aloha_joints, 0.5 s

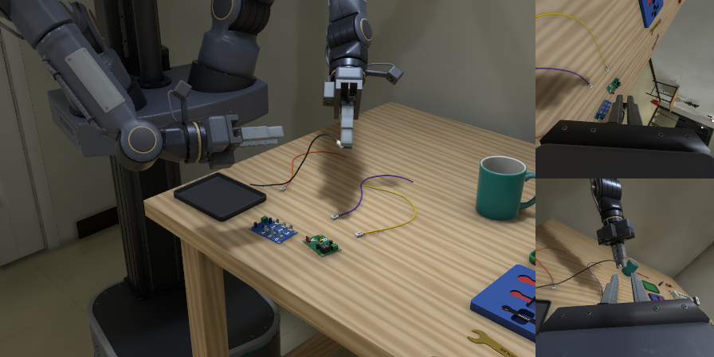R joints 15 55 12 91 70 60 -3, 553 -15 182, 18 98 -10, 78 -8 62, 22. L joints 14 37 14 108 100 8 124, 578 122 147, 60 -47 -65, 53 -37 76, 7. Torso joints 531. Camera 1406 -527 602, -77 45 -45, 52 86 -3
[0.238, 0.648, 0.241, 1.889, 1.747, 0.135, 2.166, 0.07, 0.267, 0.968, 0.210, 1.580, 1.230, 1.045, -0.045, 0.20, 0.531]

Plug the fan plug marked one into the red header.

[0.135, 0.627, 0.217, 1.867, 1.988, -0.002, 2.335, 0.00, 0.156, 1.082, 0.236, 1.449, 1.225, 0.971, -0.038, 0.20, 0.531]
